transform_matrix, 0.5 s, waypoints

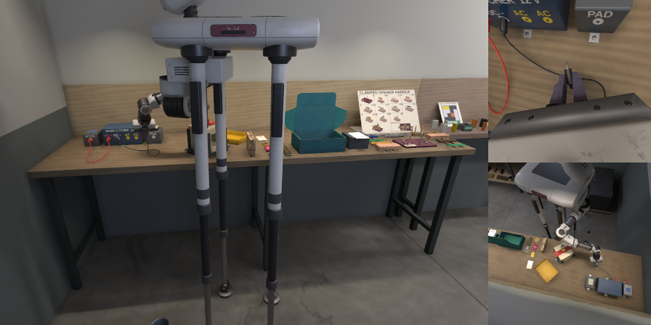R 599 -353 874, 32 -34 -88, -81 -58 -7, 13. Base. Camera -178 1101 1366, 13 -92 -38, -99 -14 0
matrix: 0.485 -0.815 0.318 0.599 -0.742 -0.576 -0.343 -0.353 0.462 -0.069 -0.884 0.874; gripper: 0.013
base: 0.000 0.000 0.000

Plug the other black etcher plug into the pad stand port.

matrix: 0.228 -0.950 0.213 0.581 -0.857 -0.300 -0.419 -0.406 0.462 -0.087 -0.883 0.861; gripper: 0.000
base: 0.000 0.000 -0.001
